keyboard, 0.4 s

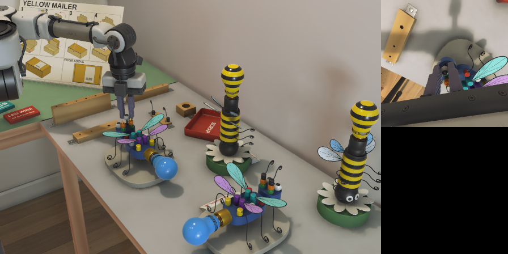R -179 615 1109, 1 100 -1, 99 -1 -13, 15. Base. Camera 1493, 0 51 86, 100 0 0

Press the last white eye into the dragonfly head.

> d1 f9 x15
